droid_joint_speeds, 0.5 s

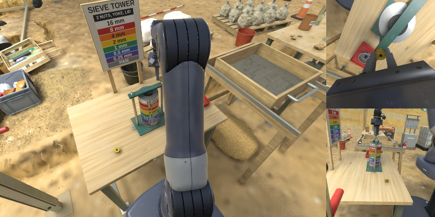R joints 24 37 65 0 78 -165, 532 -215 291, -1 0 -100, 63 77 0, 27. Torso joints 516. Base. Camera 7 111 779, 55 -35 -76, -54 -84 0

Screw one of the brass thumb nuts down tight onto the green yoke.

[0.00, 0.03, 0.04, 0.00, -0.07, 0.00, 1.00, 0.000, 0.000, 0.000, 0.000]
